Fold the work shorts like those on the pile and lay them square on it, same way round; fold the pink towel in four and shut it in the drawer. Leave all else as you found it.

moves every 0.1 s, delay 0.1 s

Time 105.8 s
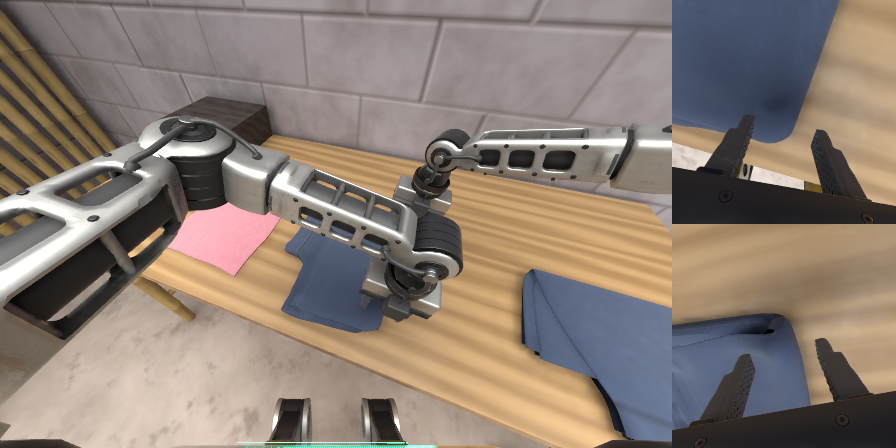C548 R543607343487599505593514465060e600529293 L521609292487599505593514466056e460536307 E500548

R501518500 L501515500
R500516499 L500514500
R500513500e497503502 L500511500
R500512500 L500509500
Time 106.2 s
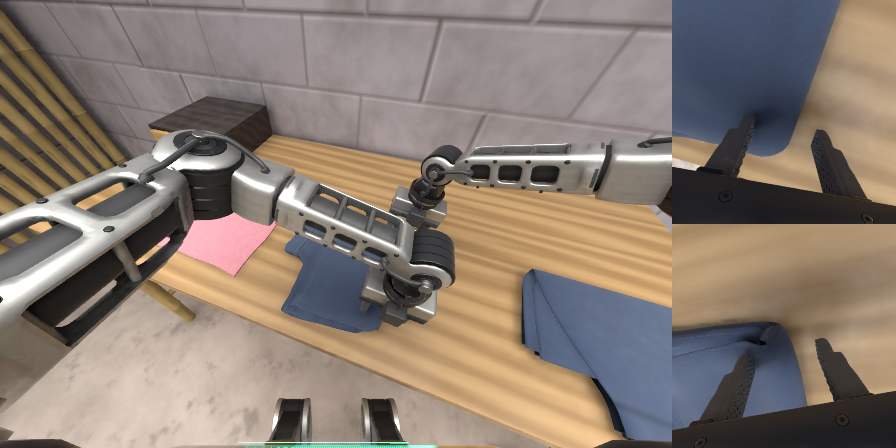C548 R543614343487599505593514465060e598533294 L522615292487599505593514466056e461539306 E500548

R500509501 L500508500
R500508499 L500507500
R500505500 L500504500
L500502500
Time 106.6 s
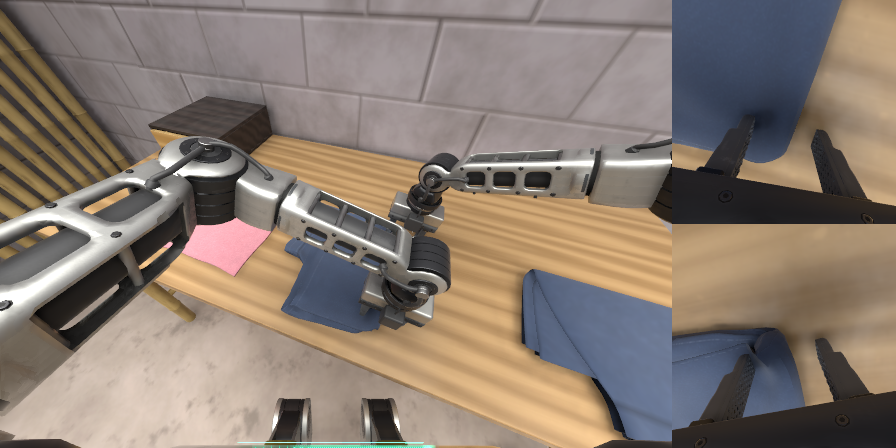C548 R543617343487599505593514465060e598534294 L522618292487599505593514466056e462541306 E500548

hold
hold
R499503500500500500493 L499501501500500500494
R497503501500500500486 L497501501500500500488
R497502501 L496501501500500501500
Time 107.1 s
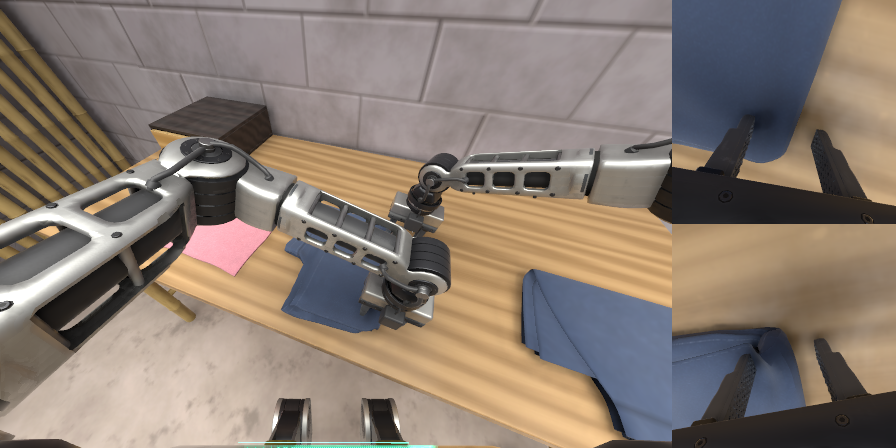C548 R542617343487599505593514465053e597534295 L522618292487599505593514465050e462541306 E500548

R497502501500500500494 L496501501500500501493
R497501501500500501500 L496501502
R497502501500500501493 L496501502500500501493
R496502501500500501500 L495501501
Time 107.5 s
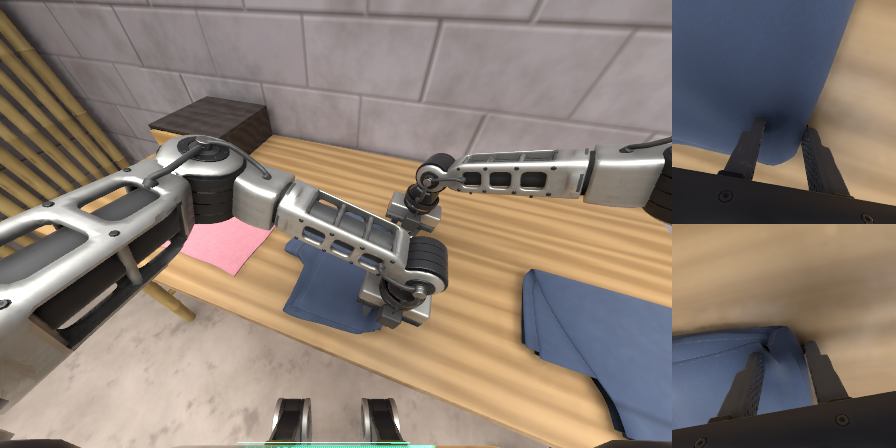C548 R541617344486599505593515466040e597534295 L520618292486599506593515465037e461541306 E500548

R496502501500500501493 L496501501500500502494
R496501501501500502500 L496501502501500502500
R497502501501500502493 L496501502501500502493
R496502502501500502500 L495501502501500503500
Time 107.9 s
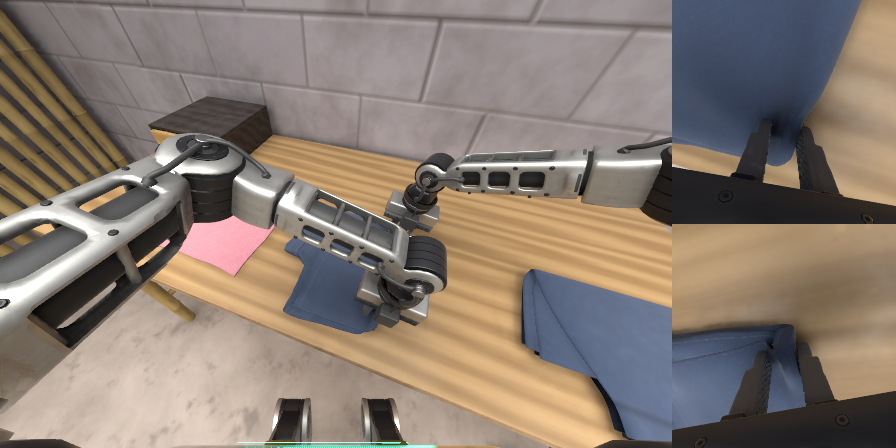C548 R539617344484598506592518466026e597535295 L519617293484599506592517465025e461540306 E500548

R496502502500500503492 L495501501500500503492
R496501502501500503500 L495501501501500503500
R496502502501501503492 L495502502501500504494
R496501502501500503500 L495501502501500504500
